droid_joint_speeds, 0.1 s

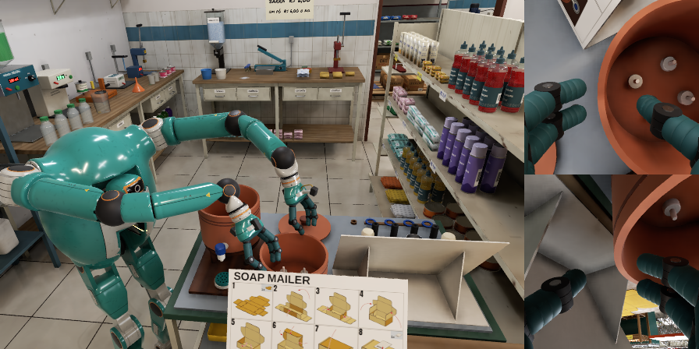R joints 99 7 -69 44 53 -72 -29, 666 94 983, 58 0 -81, 0 100 -1, 40, tips 0 -29 146, 12 28 147, -12 28 147. L joints 96 58 -86 66 -88 64 -60, 670 293 991, 38 -1 -93, -1 -100 1, 40, tips 0 29 145, 12 -28 147, -12 -28 146. Torso joints 479. Base. Camera 1123 -500 1666, -55 69 -47, 80 60 -4

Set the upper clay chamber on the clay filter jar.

[-0.05, -0.11, -0.02, -0.18, -0.04, 0.11, -0.04, 0.70, 0.000, 0.020, -0.001, 0.000, -0.011, 0.004, 0.000, 0.000, 0.000, -0.11, -0.05, 0.00, -0.11, -0.01, -0.10, -0.08, 0.69, 0.000, 0.000, 0.000, 0.000, 0.000, 0.000, 0.000, 0.016, 0.000, 0.000, 0.000, 0.000, 0.00]
